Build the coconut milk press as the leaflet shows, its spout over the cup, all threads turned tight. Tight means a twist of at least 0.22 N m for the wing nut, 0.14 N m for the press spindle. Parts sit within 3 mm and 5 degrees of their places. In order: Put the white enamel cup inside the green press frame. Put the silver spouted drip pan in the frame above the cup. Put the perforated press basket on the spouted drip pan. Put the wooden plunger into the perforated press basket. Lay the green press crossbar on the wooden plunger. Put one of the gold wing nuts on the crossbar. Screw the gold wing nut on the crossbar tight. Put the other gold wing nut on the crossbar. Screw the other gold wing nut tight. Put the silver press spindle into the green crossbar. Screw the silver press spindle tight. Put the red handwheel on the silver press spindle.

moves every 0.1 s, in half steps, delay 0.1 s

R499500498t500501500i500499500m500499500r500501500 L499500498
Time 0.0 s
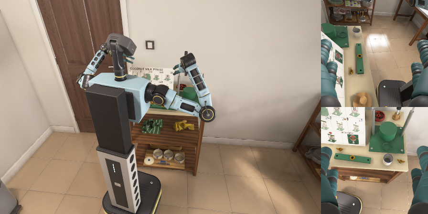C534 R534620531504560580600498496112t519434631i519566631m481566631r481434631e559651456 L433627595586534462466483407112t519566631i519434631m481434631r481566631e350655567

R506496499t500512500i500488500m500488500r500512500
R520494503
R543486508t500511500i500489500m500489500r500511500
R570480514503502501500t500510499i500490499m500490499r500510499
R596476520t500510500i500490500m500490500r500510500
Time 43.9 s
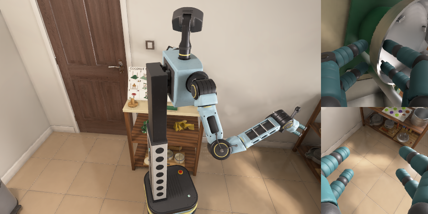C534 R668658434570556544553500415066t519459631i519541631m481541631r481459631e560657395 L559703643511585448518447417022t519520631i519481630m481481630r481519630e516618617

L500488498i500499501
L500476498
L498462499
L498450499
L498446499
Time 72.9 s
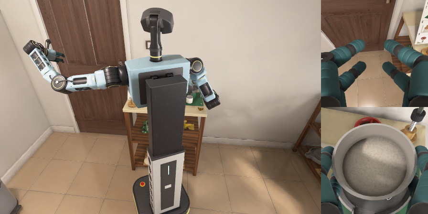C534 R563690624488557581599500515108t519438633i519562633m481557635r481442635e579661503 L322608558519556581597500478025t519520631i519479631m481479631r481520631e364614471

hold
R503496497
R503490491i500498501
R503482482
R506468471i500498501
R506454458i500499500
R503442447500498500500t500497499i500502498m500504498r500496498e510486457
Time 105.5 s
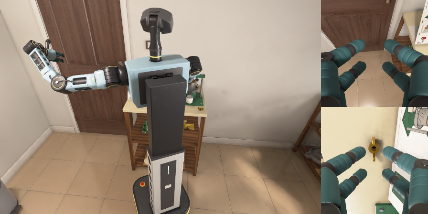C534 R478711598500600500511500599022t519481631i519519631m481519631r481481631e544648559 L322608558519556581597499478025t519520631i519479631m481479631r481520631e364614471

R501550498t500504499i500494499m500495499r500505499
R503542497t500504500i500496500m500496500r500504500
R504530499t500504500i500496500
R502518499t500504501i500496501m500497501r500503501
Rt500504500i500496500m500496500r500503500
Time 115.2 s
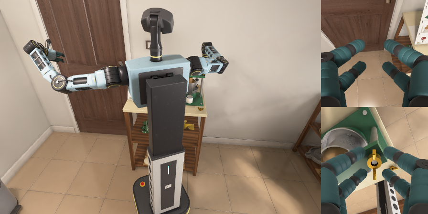C534 R589662623500600499582499442024t519480630i519520631m481520630r481480631e597617548 L322608558519556581597500478025t519520631i519479631m481479631r481520631e364614471

Rt500492501i500508501m500508501r500491501
R499494498t500490500i500511500m500510500r500489500
R501488498501500498500
R501480498507502494500
R504476499515502487500i500502500r500498500
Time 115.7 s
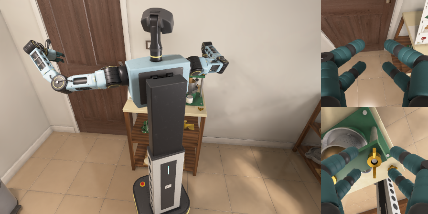C534 R590660623502600500582499442045t519470631i519530631m481530631r481470631e597617547 L322608558519556581597500478025t519520631i519479631m481479631r481520631e364614471

R506474500527504479500
R511476501538506472500
R513480502544508466500
R511488503548506465500
R507498504545506468500
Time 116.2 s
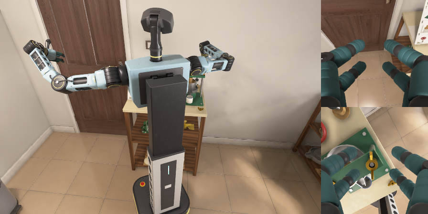C534 R592656625522594525578498438045t519469631i519531631m481531631r481469631e605607538 L323608558519556581597500478025t519520631i519479631m481479631r481520631e364614471

R505508503538504474500
R502516501526502482500
R504522499516500489500
R503522497
R503516497504500499500
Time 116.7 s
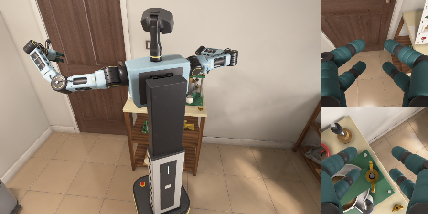C534 R593659626535584541577499436045t519469631i519531631m481531631r481469631e607600534 L322608558519556581597500478025t519520631i519479631m481479631r481520631e364614471

hold
R501504498
hold
hold
hold
R522496504
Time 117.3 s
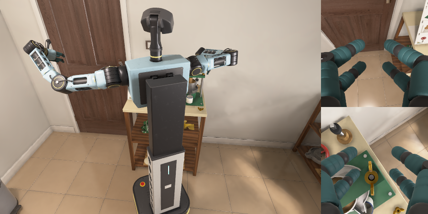C534 R593660626535584542577500436045t519469631i519531631m481531631r481469631e607600534 L322608558519556581597500478025t519520631i519479631m481479631r481520631e364614471

R543494506
R557496494
R555496473
R540498453
R522498439
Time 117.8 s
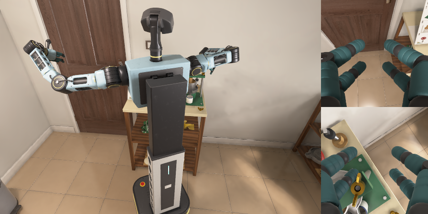C534 R602660624535584542577500437045t519469631i519531631m481531631r481466631e607591531 L322608558519556581597500478025t519520631i519479631m481479631r481520631e364614471

R496498437
R472500441r500505499
R453500460r500507499
R440502482r500506499
R441502513r500503500
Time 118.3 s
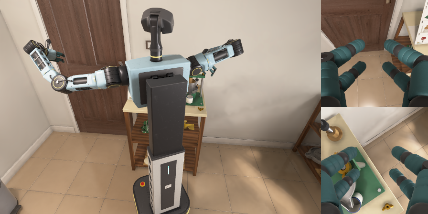C534 R597659614535584542577500436045t519469631i519531631m481531631r481472630e607583527 L323607558519556581597500478025t519520631i519479631m481479631r481520631e364614471

R451502538
R474502554r500497501
R499502559r500495501
R526500551r500493501
R545500539r500492501
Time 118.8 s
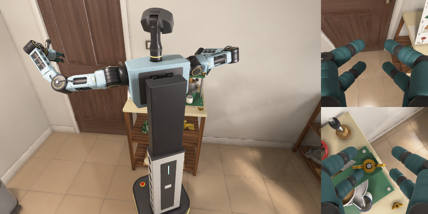C534 R592660624535584541577499436045t519469631i519531631m481531631r481473630e607598534 L322608558519556581597500478025t519520631i519479631m481479631r481520631e364614471

R558500514r500494501
R562500492r500496501
R553500468r500498501
R537500449
R513500438r500503500
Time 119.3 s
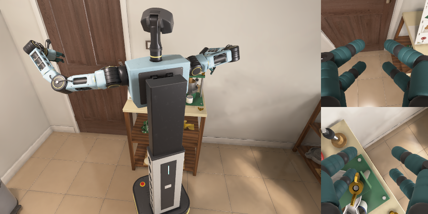C534 R602660623535584542577500437045t519469631i519531631m481531631r481463632e607589531 L322608558519556581597500478025t519520631i519479631m481479631r481520631e364614471

R490500436r500505499
R464500448r500508499
R446502464r500508499
R438500493r500505499
R441502520
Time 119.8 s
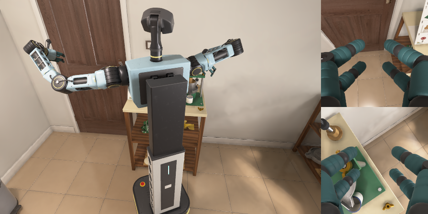C534 R596660614535584542577500436045t519469631i519531631m481531631r481472631e606583527 L323608558519556581597500478025t519520631i519479631m481479631r481520631e364614471

R457502546r500499500
R482502558r500497501
R509502558r500495501
R531500549r500494501
R550500529r500494501
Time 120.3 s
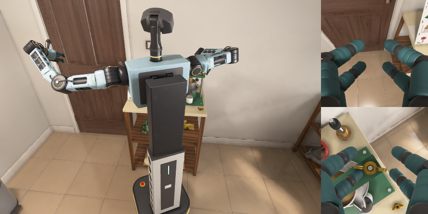C534 R592660625534584541577499436045t519469631i519531631m481531631r481472631e607598534 L322608558519556581597500478025t519520631i519479631m481479631r481520631e364614471

R561500509r500495501
R559500482r500496501
R551500460
R529498443r500501500
R506498436r500504500
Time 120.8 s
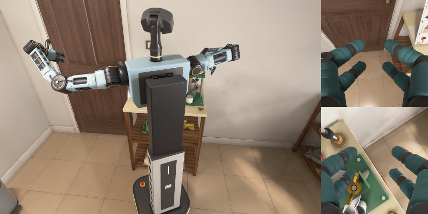C534 R603660622535584542577500437045t519469631i519531631m481531631r481463632e606588530 L322608558519556581597500478025t519520631i519479631m481479631r481520631e364614471

R478500440r500506499
R459500452r500508499
R442502473r500507499
R438500502r500504500
R447502532
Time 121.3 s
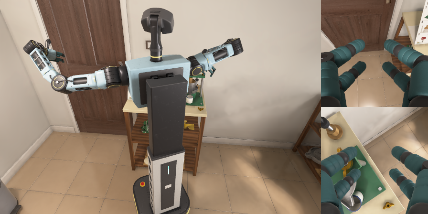C534 R595660614535584542577500436045t519469631i519531631m481531631r481473631e606583528 L323608558519556581597500478025t519520631i519479631m481479631r481520631e364614471

R465502552
R492502559r500496500
R516500556r500494500
R539500541r500492501
R555500523
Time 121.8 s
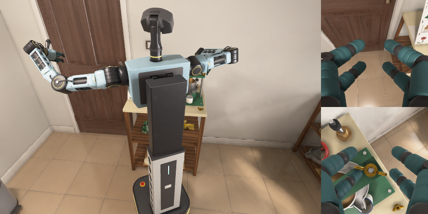C534 R593660625534584541577499436045t519469631i519531631m481531631r481471630e606598534 L322608558519556581597500478025t519520631i519479631m481479631r481520631e364614471

R560502499r500495501
R558500477
R543498454
R524498441r500502500
R498500436r500505500
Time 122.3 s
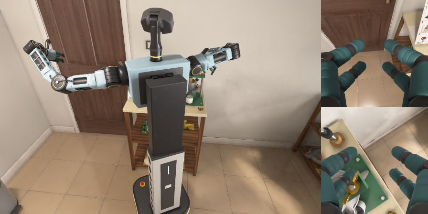C534 R603661621535584542577500437045t519469631i519531631m481531631r481462632e606586530 L322608558519556581597500478025t519520631i519479631m481479631r481520631e364614471

R472500441r500507499
R452500458r500509499
R440502480r500507499
R439502512
R449502538
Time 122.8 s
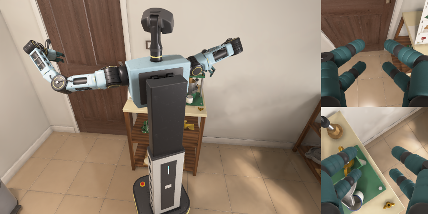C534 R595661614535584542577500436045t519469631i519531631m481531631r481473630e606583529 L323608558519556581597500478025t519520631i519479631m481479631r481520631e364614471

R473502556r500498501
R499502561r500496501
R527500550r500494501
R544500535r500492501
R539500520r500493501
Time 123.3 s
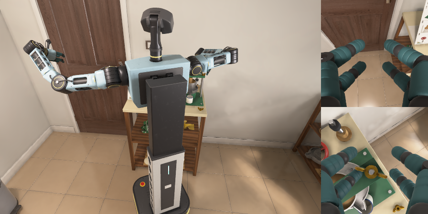C534 R594661625534584541577499436045t519469631i519531631m481531631r481471631e606598535 L322608558519556581597500478025t519520631i519479631m481479631r481520631e364614471

R523500508
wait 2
Rr500501500
Rr500502500
Rr500503499
Rr500504499
hold
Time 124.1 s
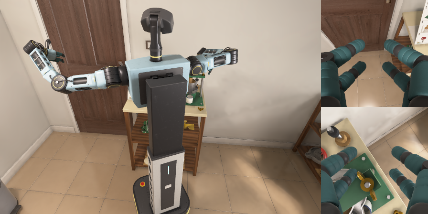C534 R596661627535584542577500436045t519469631i519531631m481531631r481466631e606598535 L322608558519556581597500478025t519520631i519479631m481479631r481520631e364614471

R503500497r500505499
Rr500505500
hold
R503498495r500505500
hold
Rr500506499
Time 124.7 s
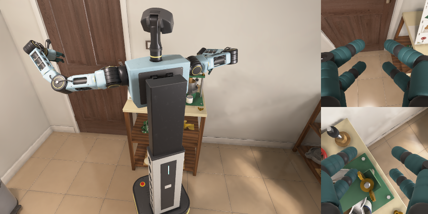C534 R597661627535584542577500436045t519469631i519531631m481531631r481467631e606598535 L322608558519556581597500478025t519520631i519479631m481479631r481520631e364614471

R501496498t500510500i500490500m500490500r500501499
R501488496t500506499i500491498m500491498r500510498
R498478501501498502500t500513497i500480495m500480495r500522495
R494466508497496503500t500516493i500472488m500472488r500534488
R490456524491490505500t500517493i500473488m500474488r500533487
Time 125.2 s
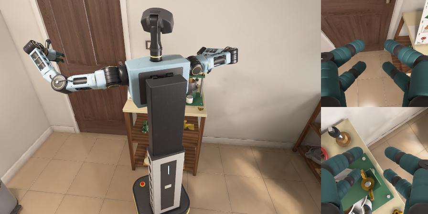C534 R596658627534584542578500437014t519483628i519513627m481513627r481482628e606598534 L322608558519556581597500478025t519520631i519479631m481479631r481520631e364614471

R486454537482484510500t500515495i500479491m500479491r500525489
R478464546471474515500t500491505i500518508m500516508r500486507
R464482546462466520500t500489506m500517508r500485507
R454500528456458521500
R455514497454454522500
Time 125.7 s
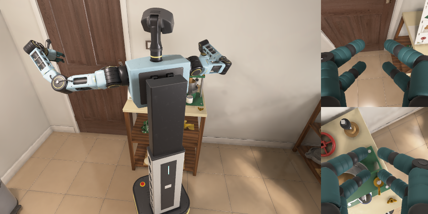C534 R591653635518595527588497452021t519481630i519518630m481518630r481482630e597619547 L323608558519556581597500478025t519520631i519479631m481479631r481520631e364614471

R470526463456456521500m500503501r500497501
R493532435462460520500
R509536431469468515500
R518536440476478511500
R515532460485488506500t500501500i500498500m500497500r500502500
